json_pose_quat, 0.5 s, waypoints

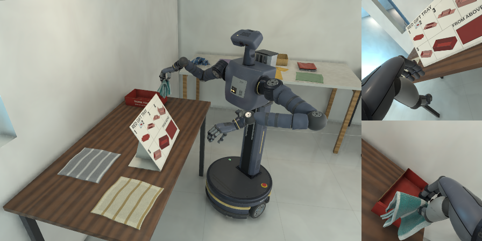R 350 -552 988, 17 -19 -97, 64 -72 26, 6, tips 9 39 123, 21 58 125, 3 61 126, -13 55 123, -27 55 109. L 471 193 912, 38 -19 -91, -81 41 -42, 47, tips 15 -16 125, 21 -78 126, 4 -78 126, -13 -78 122, -28 -81 110. Base. Camera 1259 1056 1703, -48 -72 -50, -83 56 -1
{"right": {"position": [0.350, -0.552, 0.988], "rotation": [0.122, 0.926, 0.354, 0.047], "gripper": 0.006, "thumb": [0.009, 0.039, 0.123], "index": [0.021, 0.058, 0.125], "middle": [0.003, 0.061, 0.126], "ring": [-0.013, 0.055, 0.123], "little": [-0.027, 0.055, 0.109]}, "left": {"position": [0.471, 0.193, 0.912], "rotation": [0.113, -0.509, 0.833, -0.185], "gripper": 0.047, "thumb": [0.015, -0.016, 0.125], "index": [0.021, -0.078, 0.126], "middle": [0.004, -0.078, 0.126], "ring": [-0.013, -0.078, 0.122], "little": [-0.028, -0.081, 0.110]}, "base": [0.000, 0.000, 0.000]}

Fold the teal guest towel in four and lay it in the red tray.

{"right": {"position": [0.373, -0.586, 0.985], "rotation": [0.122, 0.925, 0.358, 0.048], "gripper": 0.001, "thumb": [0.018, 0.063, 0.112], "index": [0.020, 0.043, 0.119], "middle": [0.004, 0.051, 0.121], "ring": [-0.013, 0.052, 0.122], "little": [-0.027, 0.056, 0.109]}, "left": {"position": [0.471, 0.194, 0.912], "gripper": 0.046}, "base": [0.000, 0.000, 0.001]}
